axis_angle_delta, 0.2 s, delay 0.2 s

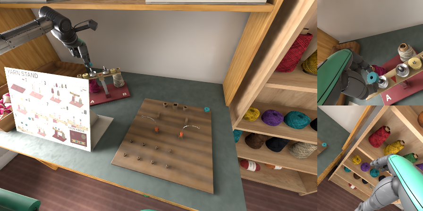R 353 -371 435, 0 1 -100, 100 0 0, 96, tips 15 -12 123, 21 106 124, 4 106 125, -13 107 122, -28 104 102. L 619 478 237, 1 0 -100, -85 -53 -1, 11, tips 15 -30 124, 15 -67 125, 7 -45 63, -10 -42 56, -22 -42 51. Base. Head 12 39. Camera 126 18 508, 70 17 -70, 21 -98 -2

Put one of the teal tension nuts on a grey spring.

right position: 0.0 0.0 0.0; thumb: 0.0 0.0 0.0; index: 0.0 0.0 0.0; ring: 0.0 0.0 0.0
left position: -0.1 -0.1 -0.8; rotation: -0.97 -0.20 -0.13 0.3; gripper: 0.0; thumb: 0.1 -1.1 -0.3; index: 0.2 1.2 -0.3; middle: 0.0 0.0 0.0; ring: 0.0 0.0 0.0; little: 0.0 0.0 0.0
base: 0.0 0.0 0.0
head: 0.1 0.0
